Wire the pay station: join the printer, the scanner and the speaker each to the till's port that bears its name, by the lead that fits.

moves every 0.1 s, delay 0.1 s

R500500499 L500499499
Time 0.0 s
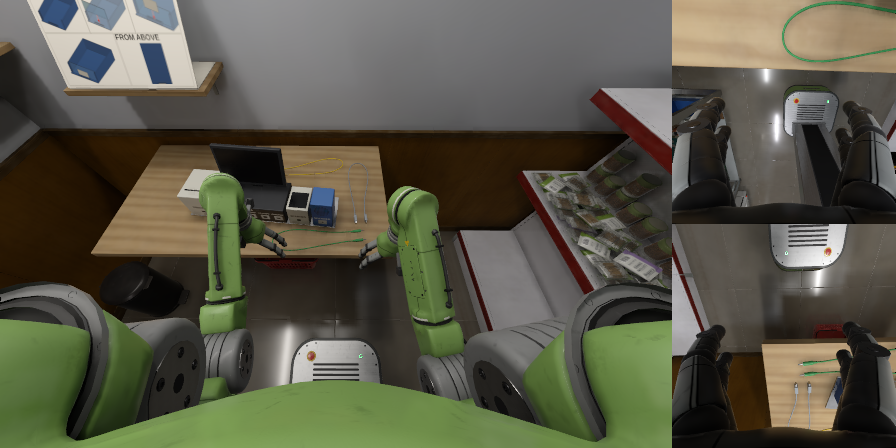C558 R542652314500600500400500499126t518426647i518574647m482574647r482426647e556616243 L447652322500600500600500501126t518574647i518426647m482426647r482574647e456614249

R500497499 L500497499
R500490499e500491500 L500490499e500491500
R500481499e500482500 L500482499e500483500
R500474499e500475500 L500474499e500476500
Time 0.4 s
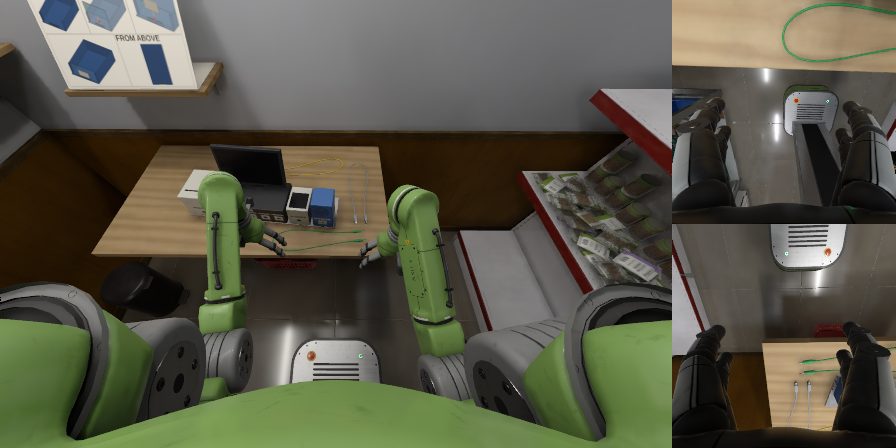C558 R542651314500600500400500499126t518426647i518574647m482574647r482426647e556615243 L447651322500600500600500501126t518574647i518426647m482426647r482574647e456613249

R500473499e500474500 L500473499e500474500
R500475499e500476500 L500474499e500475500
R500477499e500477500 L500477499e500477500
R500480499e500480499 L500480499e500480499
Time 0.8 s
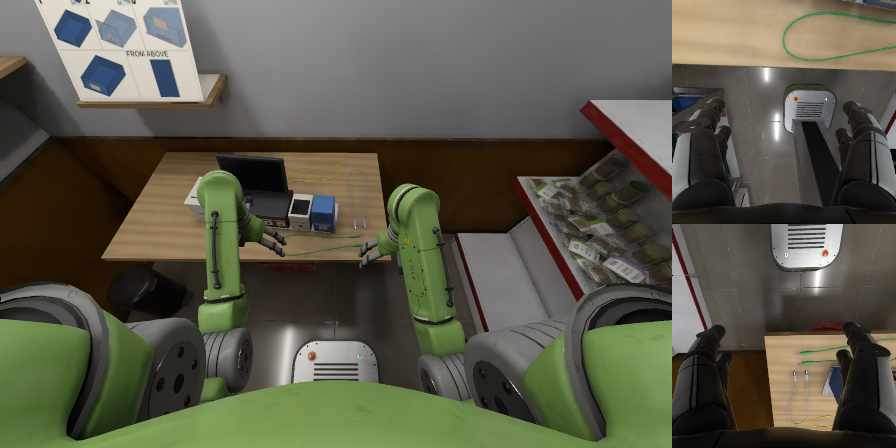C558 R542651314500600500400500499126t518426647i518574647m482574647r482426647e556615243 L447651322500600500600500501126t518574647i518426647m482426647r482574647e456613250

R500487499e501486499 L500487499e501486498
hold
hold
hold
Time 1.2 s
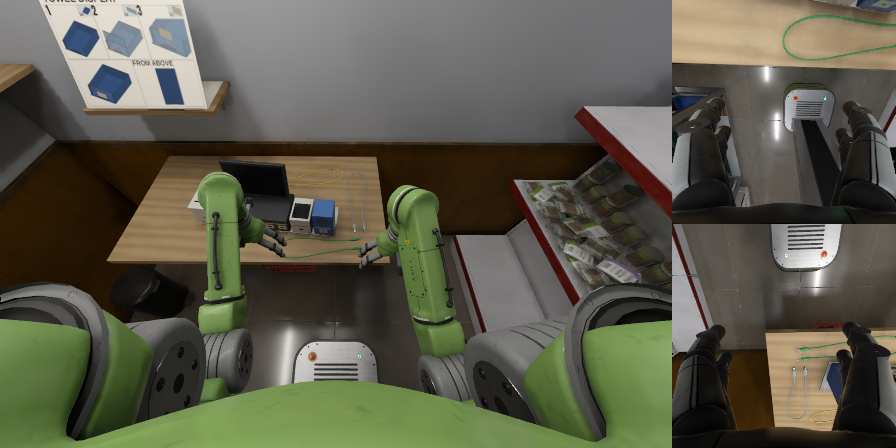C558 R542651314500600500400500499126t518426647i518574647m482574647r482426647e556615243 L447651322500600500600500501126t518574647i518426647m482426647r482574647e456613249

hold
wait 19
R512499506503498494500t500505500i500495500m500495500r500505500 L501501499500506500500t500494500i500506500m500506500r500494500
R526498515505496487500t500511500i500489500m500489500r500511500e499506506 L501502500500512500500t500489500i500511500m500511500r500489500e500501500
R540495525508493480500t500512500i500489500m500489500r500511500 L501503501500518500500t500488500i500512500m500512500r500488500
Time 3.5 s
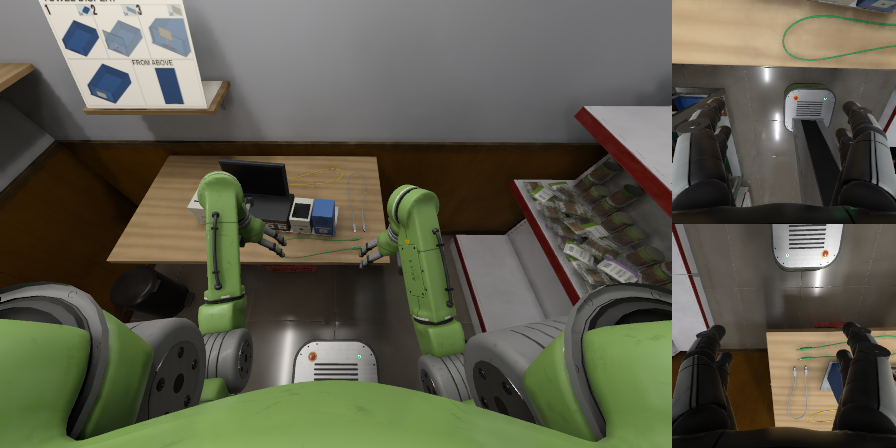C558 R547651317508600503400508496122t518431647i518569647m482569647r482431647e555616244 L447652322500600500600500493121t518568647i518432647m482432647r482568647e456613250

R550491534511490473500t500510499i500489499m500489499r500511499 L501503502500522500500t500490500i500511500m500511500r500489500
R556482542513488468500t500507500i500489500m500489500r500511500 L501504502500525500500t500493500i500511500m500511500r500489500
R557472548514486464500t500505500i500489500m500489500r500511500 L501505502500527500500t500495500i500511500m500511500r500489500
R552461550514485463500t500505500i500488500m500488500r500512500 L500505501500528500500t500495500i500511500m500511500r500489500
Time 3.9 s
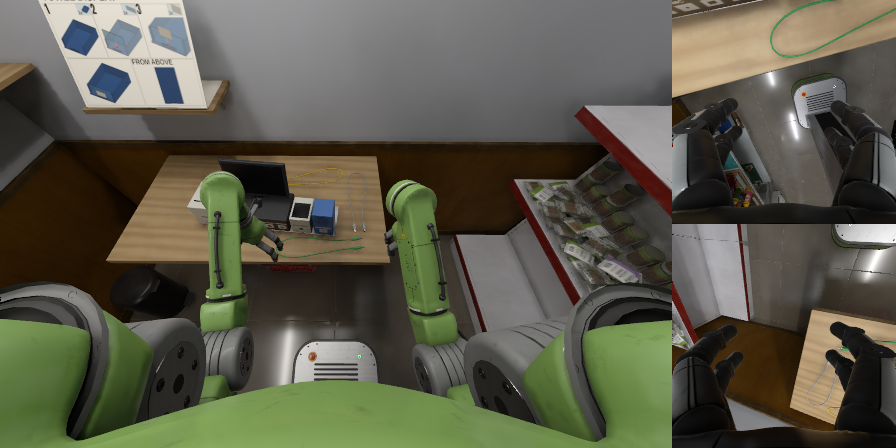C558 R570644334545586523414549485097t518442647i518555647m482555647r482445647e554620250 L448653323500600500591500460096t518557647i518445647m482445647r482555647e456615251

R544453551514484462500t500506500i500489499m500489499r500511499 L500504501500529500500t500494500i500511499m500511499r500489499
R533446550513483462500t500507500i500489495m500489495r500511495 L501504501500529500500t500493500i500511495m500511495r500489495
R523442550513482462500t500508500i500488489m500488489r500512489 L501505501500529500500t500492500i500512490m500512490r500488490
R510439549512481463500t500509499i500487485m500487485r500513485 L501505501500528500500t500491499i500513485m500513485r500487485e500502500
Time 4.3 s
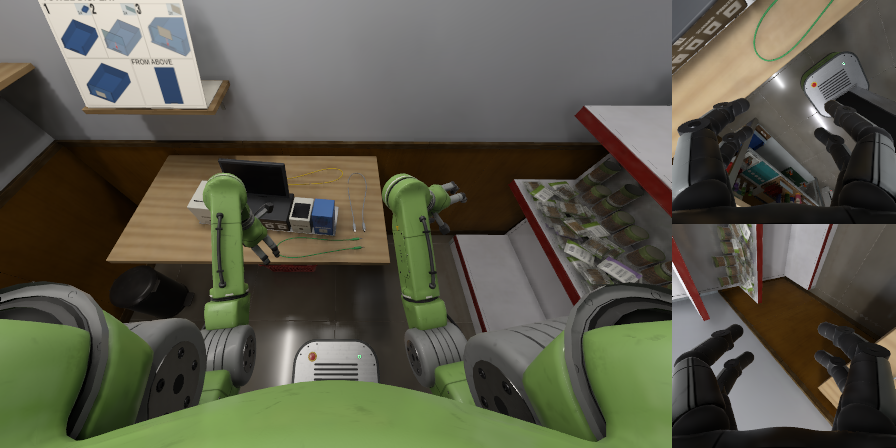C558 R584625353570554546448583481077t518449647i518542644m482542644r482458644e553624256 L448655324500600500571500429077t518551647i518458644m482458644r482542644e456618252

R499438548511480464500t500509495i500489488m500489488r500511488e499503505 L501505502500528500500t500491495i500511488m500511488r500489488e500501501
R486438545510478464500t500509492i500489494m500489494r500511494e499502506 L501504502500529500500t500491492i500510493m500510493r500490493e500500501
R475441543509477464500t500509489i500490498m500490498r500510498e500502502 L501504502501529500500t500491489i500510498m500510498r500490498e500501501
R463446539508476464500t500512488i500489499m500489499r500511499e499505507 L500505501500528500500t500488488i500511499m500511499r500489499e500499499
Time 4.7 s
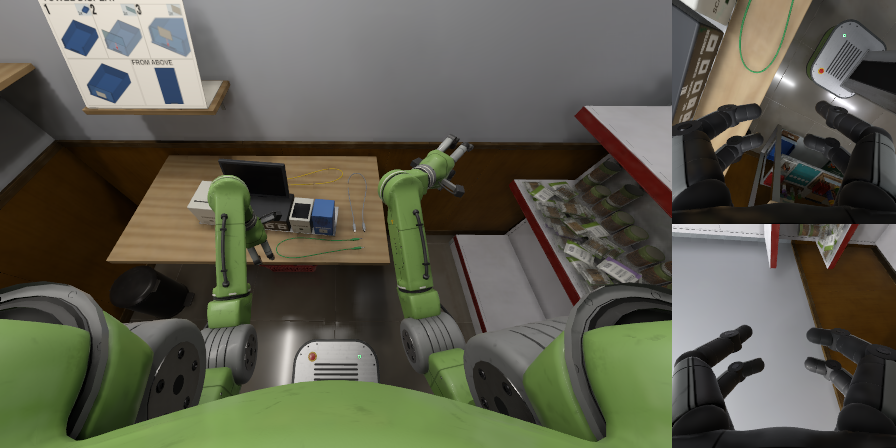C558 R582599373570510571499599487051t518461641i518528631m482528631r482472631e552625260 L448657325500600500537500407052t518539641i518471631m482471631r482528631e456619252

R454450537507476464500t500510492i500495500m500495500r500505500 L500505501500529500500t500490492i500505500m500505500r500495500
R445459532506475465500t500508495i500495500m500495500r500505500 L501505501500529500500t500492495i500505500m500505500r500495500
R438467528504474465500t500506499 L501504502500529500500t500494498e500503503
R432478522502474465500t500506500i500498500m500498500e501497500 L501505501500528500500t500495499e500499501
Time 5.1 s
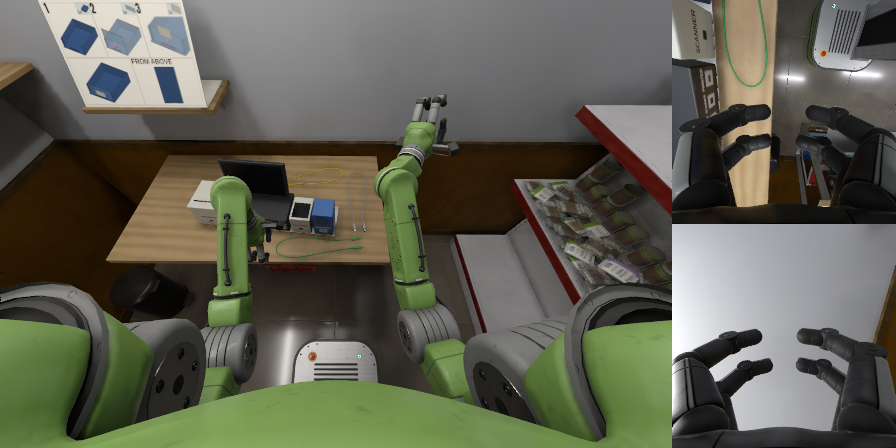C558 R558579390534473590553584505030t518473631i518519631m482519631r482481631e551625264 L448660326499600500491500400030t518526631i518480631m482480631r482520631e456620253

R429487517501474465500t500507500e500499501 L501504501500528499500t500493500e500500501
R430498511500475467500t500504499i500497499m500497499r500503499e500501503 L501504501500527500500t500496499i500503498m500503498r500497498e500501501
R434504506499476469500t500501500i500500499m500500499r500500499e500500503 L500503501500526500500t500499500i500501500m500501500r500499500e500502502
R445508501499480474500t500501499i500498499m500498499r500502499 L500503501500521500500t500500499i500502499m500502499r500498499
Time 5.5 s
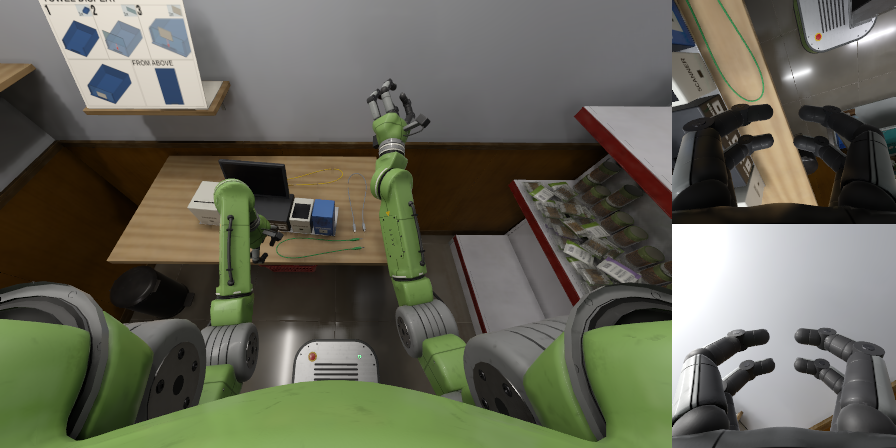C558 R533577396495468595578558524022t518479630i518518630m482518630r482482630e551626266 L449662327500600500458500409022t518521630i518482630m482482630r482518630e456620253

R455511498499482479500t500502500i500501500m500501500r500499500e503438487 L501503501500515500500t500495498i500508497m500508497r500492497
R461514493498483481500i500501501m500501501e503455491 L501501500501512500500t500497500i500499500m500499500r500501500
R456526493495481480500 L501503498501511500500t500498501
R451530495492480477500 L500500500501511500500i500495502m500495502r500505502
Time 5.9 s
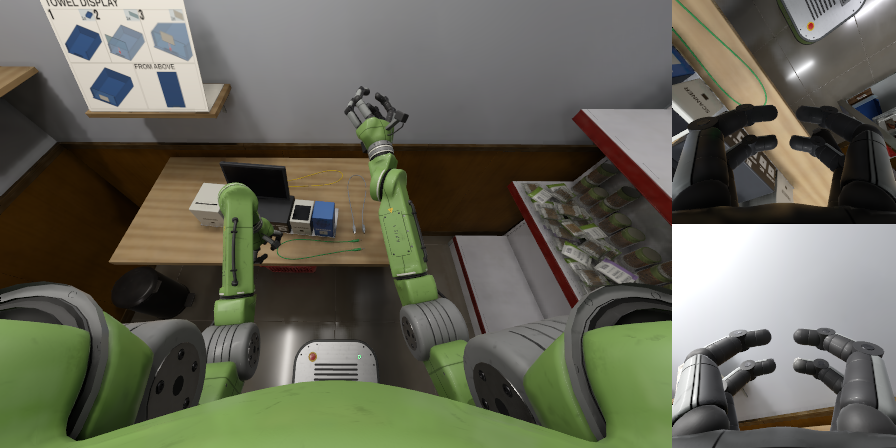C558 R520578395475467591584539537021t518481630i518518631m482518631r482482630e551614264 L449665328500600500437500422018t518518630i518484629m482484629r482516629e456623253

R447543494489478471500e500491503 L501502501500515500500
R446552489488477467500e499504507 L501503502500521500500e500503503
R451554482490477466500e498513509 L501504502500526500500e500500501
R458556475491476465500 L501504502500528500500
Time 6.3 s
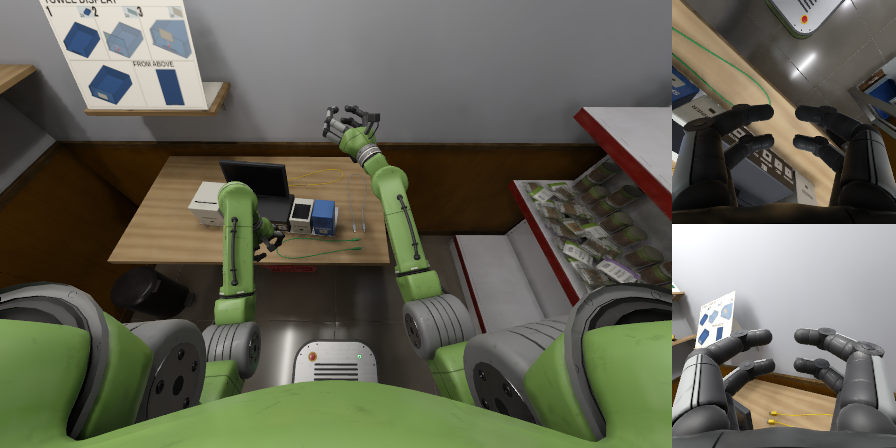C558 R500594391444493583582514556021t518481630i518518631m482518631r482482630e551613265 L449664328500600500421500438021t518518630i518482630m482482630r482518630e456622254

R469561469490476465500 L503505501500529500500
R479562465489476465500 L504504502500529500500
R490563462488477465500 L505505501500529500500
R501563460488477464500 L506506502500529500500
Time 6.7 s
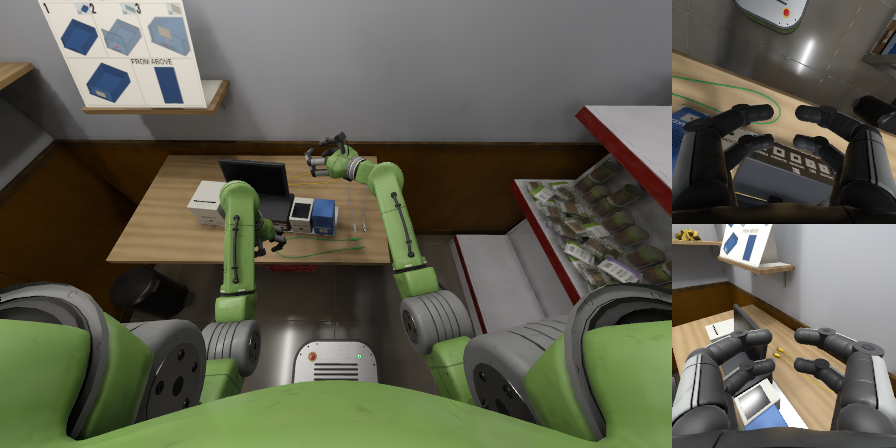C558 R488620378428535560560488579021t518481630i518518631m482518631r482482630e550610267 L450666329500600500403500475021t518518630i518482630m482482630r482518630e456624255

R513561458487478464500 L506506503500528500500
R523556457487478463500 L507506503500528500500
R534550457486479463500 L507506503501529500500
R543542457486480463500 L508506503501529500500
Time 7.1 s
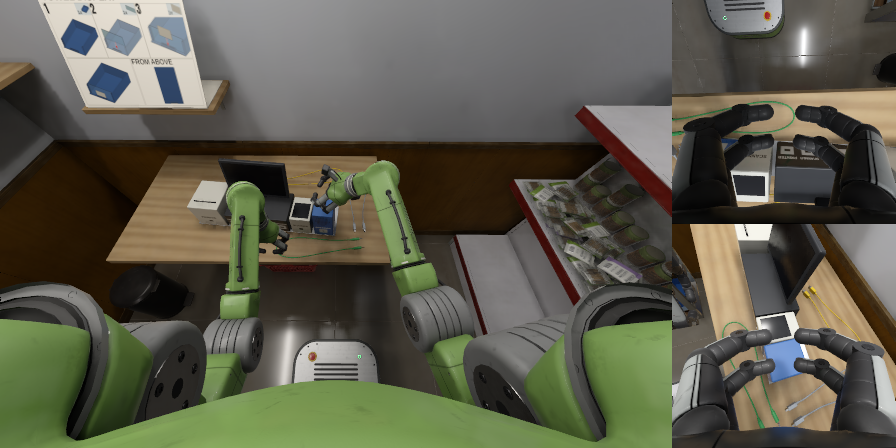C558 R498648358448581527520481596021t518481630i518518631m482518631r482482630e549607267 L453669331500600500402500521021t518518630i518482630m482482630r482518630e456627257

R548532461487481464500 L508505503500528500500
R550523466488483466500 L508505502500528500500
R545515473490486471500 L507506503500529500500
R536511480492489477500 L507506503500529500500
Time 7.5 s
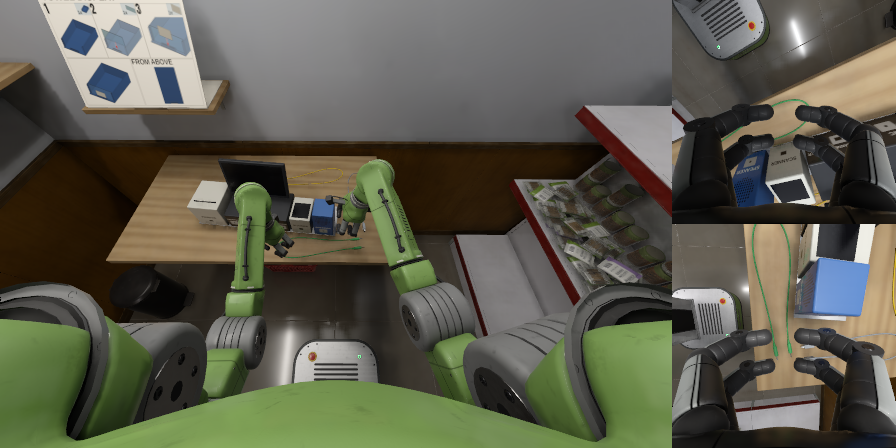C558 R517659346483598507494492600021t518481630i518518631m482518631r482482630e548606267 L456671332500600500416500554021t518518630i518482630m482482630r482518630e457630259

R520515490494493485500 L507506503501528500500
R503526501497496493500 L507506503501528500500
R492536507 L507506503500528500500
R489541509 L507505503500526500500
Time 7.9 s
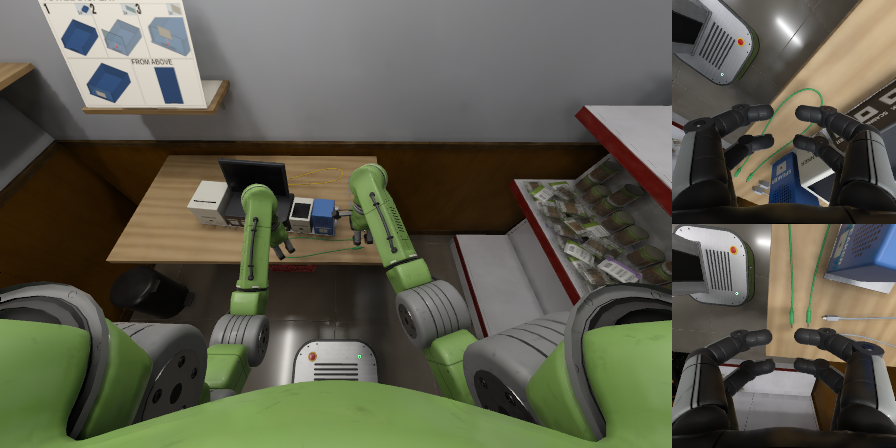C558 R523668343500600500485500599021t518481630i518518631m482518631r482482630e547609271 L458674334500600500445500583021t518518630i518482630m482482630r482518630e457632260

R490540508 L506505502500523500500
R493537505 L506504501500520500500
R496531502 L505502501500517500500
R497524500 L504502500501514500500
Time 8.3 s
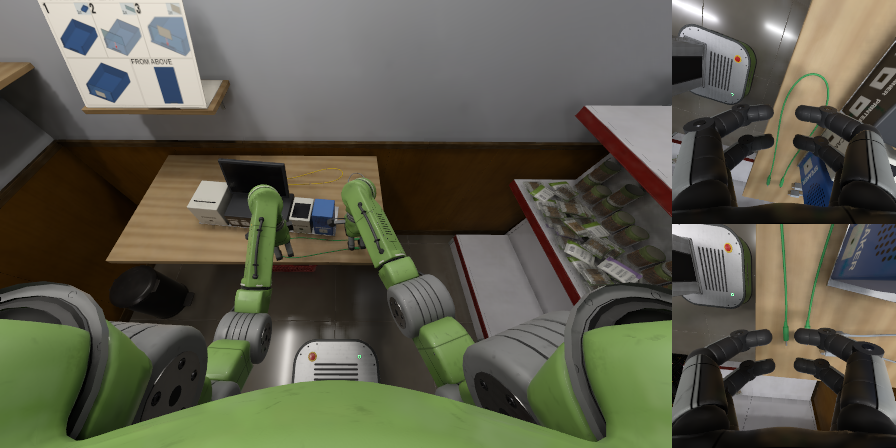C558 R521684346501600499485501599021t518481630i518518631m482518631r482482630e545614273 L461676335500600500474500596021t518518630i518482630m482482630r482518630e458634261

R498515500 L503501500501509499500
L501500500
R500501499
Re500523499
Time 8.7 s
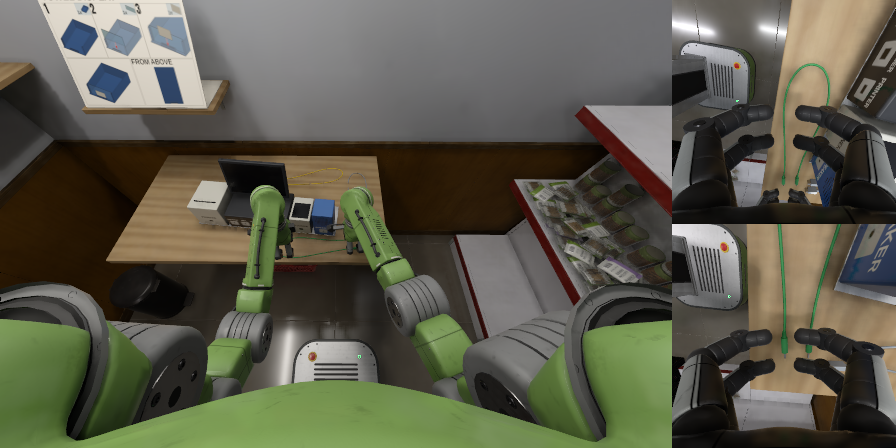C558 R520689346500600500485500599021t518481630i518518631m482518631r482482630e545616274 L462677336500600500484500599021t518518630i518482630m482482630r482518630e458635261

hold
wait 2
L501499498
hold
R500499498
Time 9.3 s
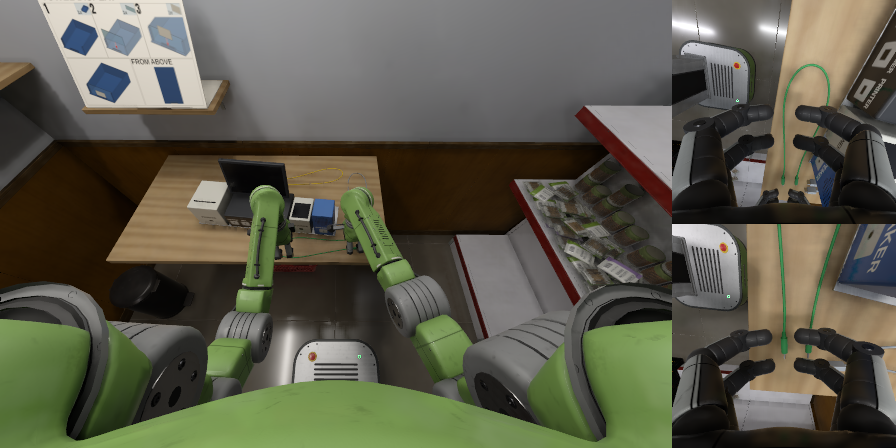C558 R520689346500600500485500599021t518481630i518518631m482518631r482482630e545616274 L462677336500600500484500599021t518518630i518482630m482482630r482518630e458635261

hold
L500499499
R500501499
R501508499
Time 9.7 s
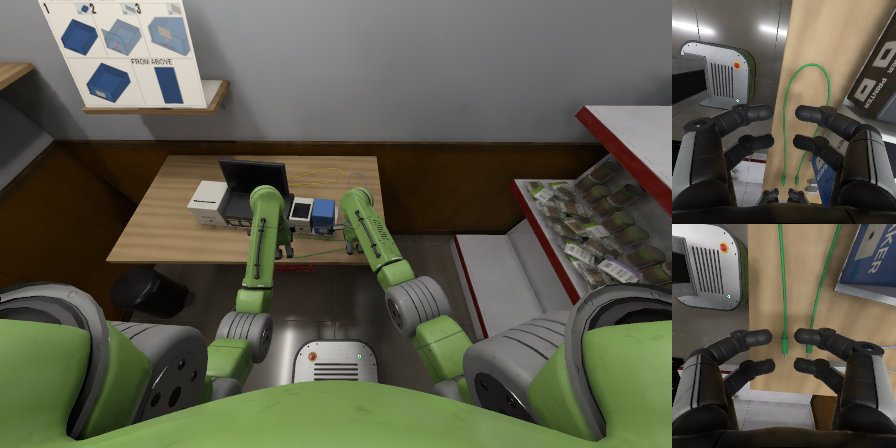C558 R520689346500600500485500599021t518481630i518518631m482518631r482482630e545616274 L462677336500600500484500599021t518518630i518482630m482482630r482518630e458635261

R502517498
R502523498500499500500
R502525497
R501522495
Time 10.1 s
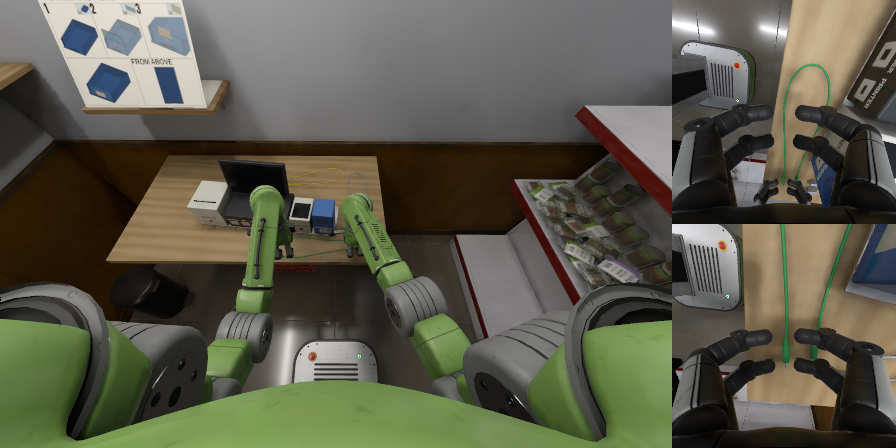C558 R520698346500600500484500599021t518481630i518518631m482518631r482482630e545619274 L462677336500600500484500599021t518518630i518482630m482482630r482518630e458635261

R502517491
R502511490
R501507491
hold
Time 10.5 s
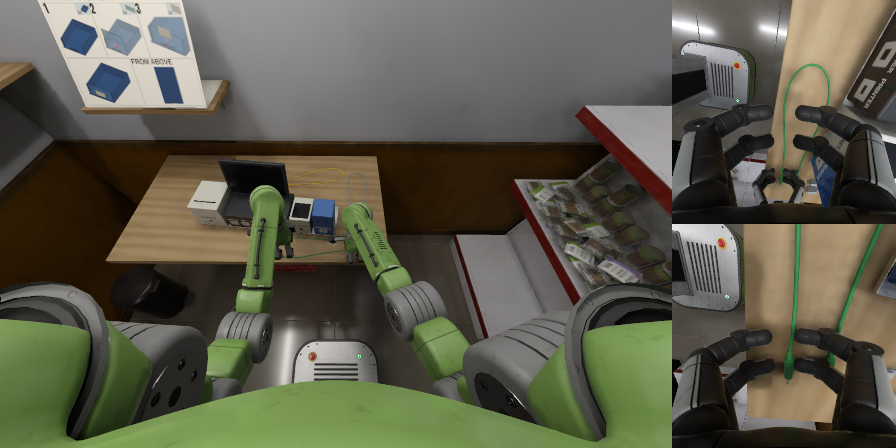C558 R521703343500600500484500599021t518481630i518518631m482518631r482482630e545621272 L462677336500600500484500599021t518518630i518482630m482482630r482518630e458635261

R501502496
hold
hold
hold
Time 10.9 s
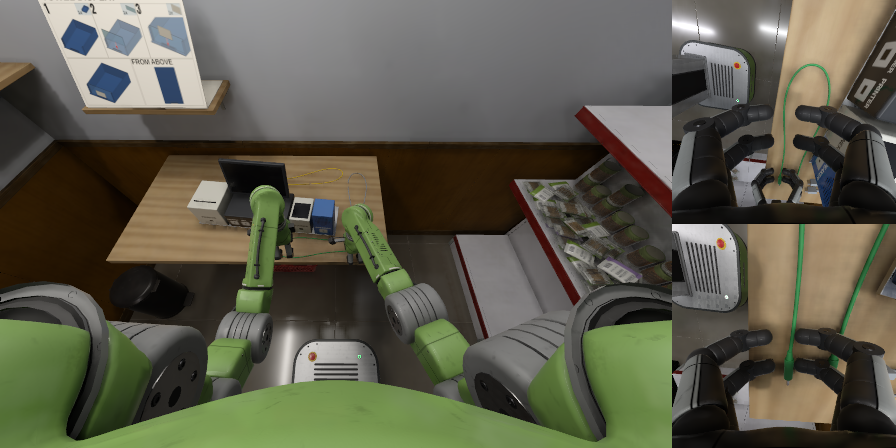C558 R521703342500600500484500599021t518481630i518518630m482518630r482482630e546621271 L462677336500600500484500599021t518518630i518482630m482482630r482518630e458635261

Rt500503500i500497500m500497500r500502500
Rt500505500i500495500m500495500r500504500
hold
Rt500503501i500495501m500496501r500504501
Rt500503501i500496501m500496501r500504501
